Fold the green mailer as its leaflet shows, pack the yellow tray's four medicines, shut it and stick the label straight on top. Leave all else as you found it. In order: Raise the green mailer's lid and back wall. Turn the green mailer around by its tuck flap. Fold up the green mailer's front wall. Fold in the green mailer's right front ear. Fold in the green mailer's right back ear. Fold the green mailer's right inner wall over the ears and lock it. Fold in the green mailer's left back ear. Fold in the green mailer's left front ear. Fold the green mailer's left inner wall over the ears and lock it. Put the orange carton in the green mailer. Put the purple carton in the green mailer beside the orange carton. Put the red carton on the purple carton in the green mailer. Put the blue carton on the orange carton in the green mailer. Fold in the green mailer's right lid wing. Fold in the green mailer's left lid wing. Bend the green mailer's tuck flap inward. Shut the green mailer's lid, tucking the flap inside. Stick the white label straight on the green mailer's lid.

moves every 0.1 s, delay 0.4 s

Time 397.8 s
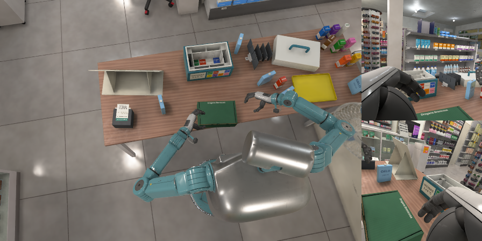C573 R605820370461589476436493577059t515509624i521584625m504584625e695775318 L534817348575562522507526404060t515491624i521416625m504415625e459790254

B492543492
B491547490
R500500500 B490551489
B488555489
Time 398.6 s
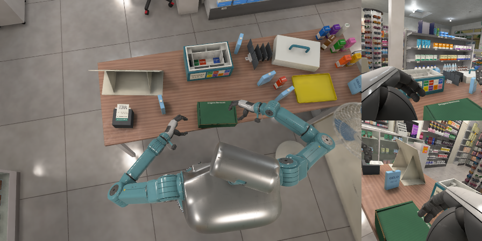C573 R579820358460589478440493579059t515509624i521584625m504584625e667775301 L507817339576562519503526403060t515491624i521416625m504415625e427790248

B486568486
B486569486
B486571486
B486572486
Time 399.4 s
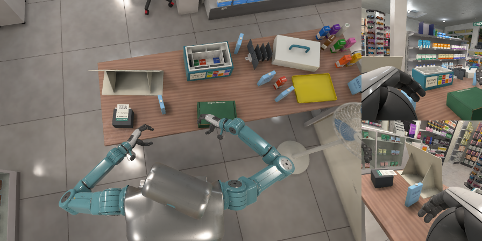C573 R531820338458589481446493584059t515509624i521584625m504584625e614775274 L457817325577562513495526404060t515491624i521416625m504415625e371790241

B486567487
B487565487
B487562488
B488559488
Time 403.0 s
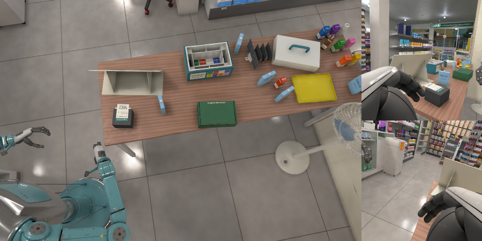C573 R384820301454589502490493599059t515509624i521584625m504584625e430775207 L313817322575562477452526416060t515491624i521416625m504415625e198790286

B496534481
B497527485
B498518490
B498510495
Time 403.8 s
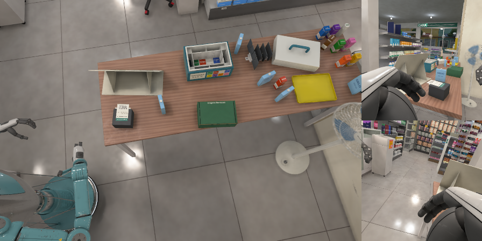C573 R359820302455589508504493600059t515509624i521584625m504584625e392775203 L291817333571562467441526423060t515491624i521416625m504415625e173790313

hold
hold
hold
hold
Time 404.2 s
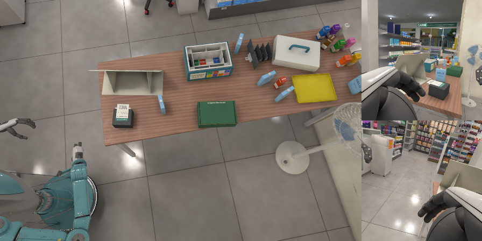C573 R359820302455589508504493600059t515509624i521584625m504584625e391775203 L291817333571562466441526424060t515491624i521416625m504415625e172790313

B502502500
B507507499
B513514498
B519520498
B524525498
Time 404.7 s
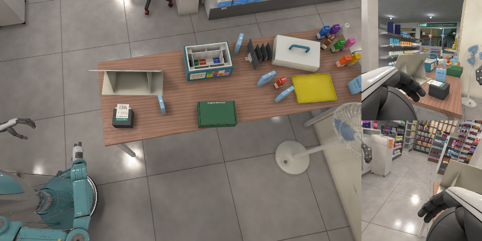C573 R359820302455589508504493600059t515509624i521584625m504584625e391775203 L291817333571562466441526424060t515491624i521416625m504415625e172790313

B529530497
B533534496
B537538495
B540542495
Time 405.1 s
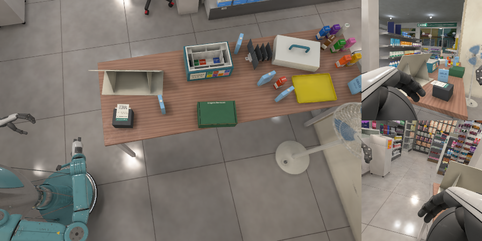C573 R357820311455589509504493600059t515509624i521584625m504584625e389775209 L289817342571562466441526424060t515491624i521416625m504415625e171790321

B543545495
B545547495
B547549494
B548550494
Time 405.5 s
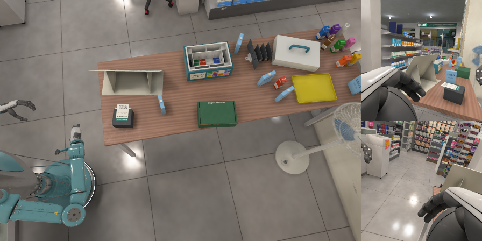C573 R353820330455589509506493600059t515509624i521584625m504584625e384775228 L286816363570562465440526425060t515491624i521416625m504415625e167790342

B549550494
B549550495
B548549495
B546548494
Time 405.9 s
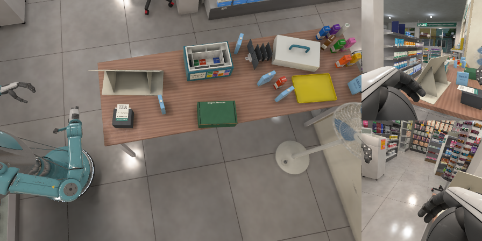C573 R347820358455589510507493599059t515509624i521584625m504584625e377775254 L281817391569562464438526426060t515491624i521416625m504415625e162790371

B543546494
B540543495
B537539496
B534535496
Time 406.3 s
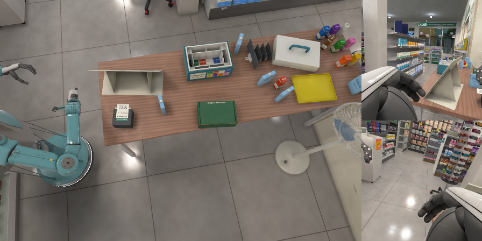C573 R342820386455589510509493599059t515509624i521584625m504584625e370775282 L277817421569562463437526427060t515491624i521416625m504415625e158790403

B530530497
B525525497
B519520498
B514515498
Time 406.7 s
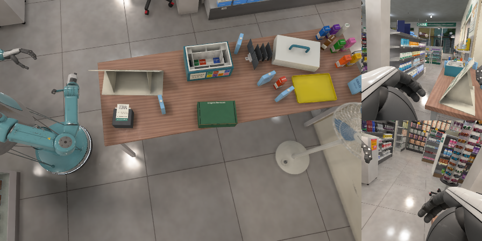C573 R338820410456589511510493599059t515509624i521584625m504584625e364775306 L273817446568562462436526428060t515491624i521416625m504415625e154790431

B509510499
hold
hold
hold
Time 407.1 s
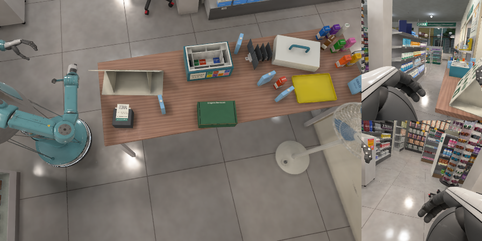C573 R337820424456589511511493599059t515509624i521584625m504584625e361775321 L271817460568562461435526428060t515491624i521416625m504415625e152790448

hold
hold
R504503496500504497500t500504500i500497500m500497500
R509506490501509494500t500509500i500491500m500492500
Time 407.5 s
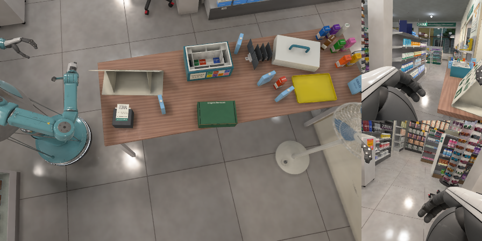C573 R336820425456589512511493599059t515509624i521584625m504584625e361775324 L271816462568562461435526428060t515491624i521416625m504415625e151790451

R512508485502512491500t500502500i500499500m500499500
R513510483502514490500t501511499i500494499m500497499
R514512483502515489500t500501500i500498500m500498500
R515512484502515489500t500504500i500495500m500495500
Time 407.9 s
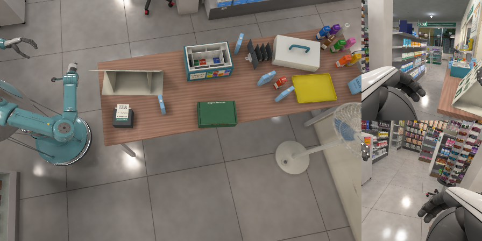C573 R338821424459590513515492599056t515511624i521582625m504582625e361775323 L271817462568562461435526428060t515491624i521416625m504415625e151790451

R516512484502515489500t500502501i500496501m500496501
R517512484502516489500i500496500m500495500
R517513485502516489500t501514498i500491499m500495499
R517513486502515488500t500501500i500499500m500498500
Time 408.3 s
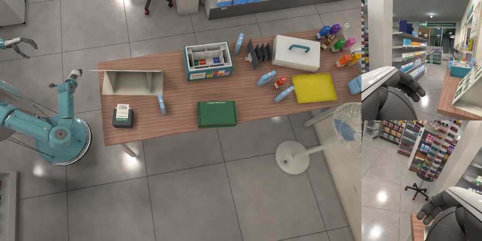C573 R344825418476594523533486593044t515518624i521576625m504578625e359772314 L271817462568562461435526428060t515491624i521416625m504415625e151790451

R517513486503515488500
R517513486503515488500
R517513487502515489500
R518513488502515489500
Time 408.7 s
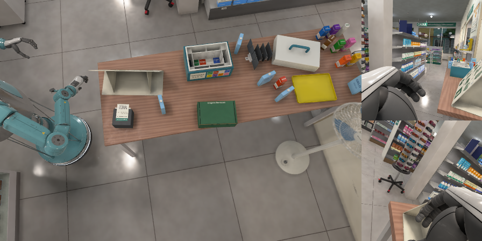C573 R352831411497596528551477583029t516526624i521569625m504572625e354775307 L271817462568562461435526428060t515491624i521416625m504415625e151790451

R518514489502516488500
R517514490502516488500
R516513490503515488500e478524504
R517512491503515489500
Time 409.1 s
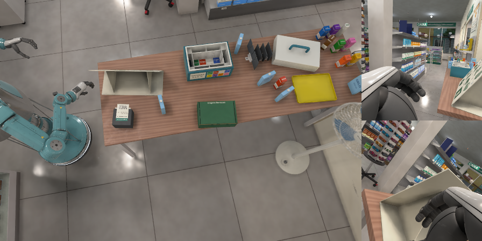C573 R360836405519593530563465569036t515521624i521572626m504572625e346782303 L271817462568562461435526428060t515491624i521416625m504415625e151790451

R517512492502515489500
R517512493502515489500
R517511494503515488500
R517510495503515488500
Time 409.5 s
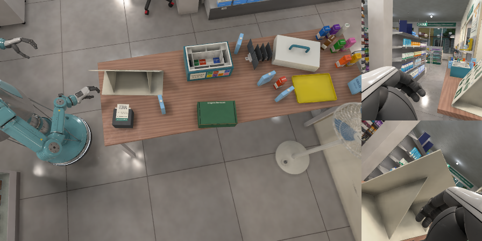C573 R368842401541587527570451552036t515521624i521572626m504572625e337793303 L271817462568562461435526428060t515491624i521416625m504415625e151790451

R517510496503515489500
R516510498503515489500
R516508499503515489500
R516507500503515490500
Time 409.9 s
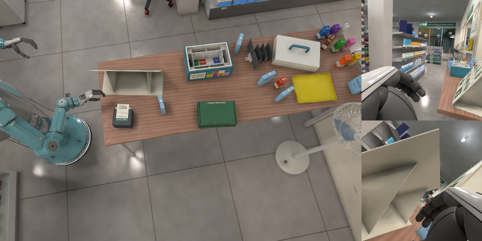C573 R376846397560578519570438534036t515521624i521572626m504572625e328803308 L271817462568562461435526428060t515491624i521416625m504415625e151790451

R516506501503516490500
R515506502503516489500
R514505503503515489500
R514504504503515490500
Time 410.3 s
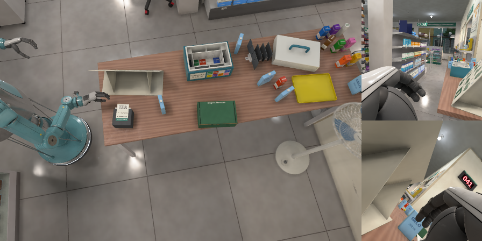C573 R384849396574566507565426516036t515521624i521572626m504572625e321811318 L271817462568562461435526428060t515491624i521416625m504415625e151790451

R512502505503513491500
R510501505502510493500
R505501502501506496500
R502501500
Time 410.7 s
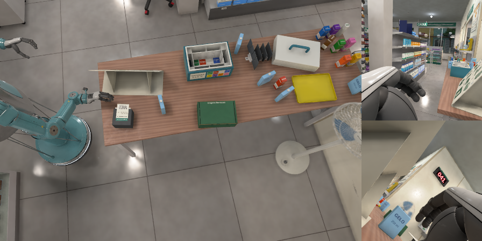C573 R390851396584554491554416499036t515521624i521572626m504572625e318815335 L271817462568562461435526428060t515491624i521416625m504415625e151790451

hold
R500500500
hold
hold
